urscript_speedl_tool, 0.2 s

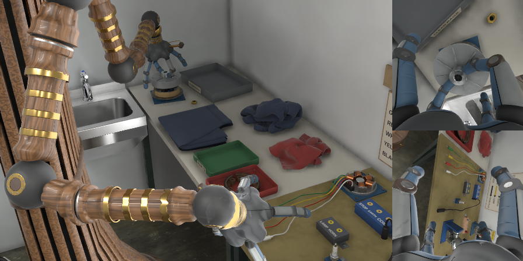R 116 757 884, 40 68 61, 91 -37 -19, 195, tips 0 -110 179, 109 0 179, 0 109 179, -109 0 179. L -192 852 2083, 14 98 14, 61 2 -79, 32, tips 0 29 163, 116 0 177, 0 -23 162, -116 0 177. Base. Camera 962, -3 49 87, 100 5 0

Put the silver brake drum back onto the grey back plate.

speedl(in_tool([0.000, 0.000, 0.000, 0.00, 0.00, 0.00]), a=5) # right
rq_move(0) # right
set_thumb([0.000, 0.000, 0.000]) # right
set_index([0.000, 0.000, 0.000]) # right
set_middle([0.000, 0.000, 0.000]) # right
set_ring([0.000, 0.000, 0.000]) # right
speedl(in_tool([-0.005, 0.002, 0.021, 0.06, 0.00, 0.01]), a=5) # left
rq_move(232) # left
set_thumb([0.000, 0.000, 0.000]) # left
set_index([0.000, 0.000, 0.000]) # left
set_middle([0.000, 0.000, 0.000]) # left
set_ring([0.000, 0.000, 0.000]) # left
set_base([0.000, 0.000, 0.00])
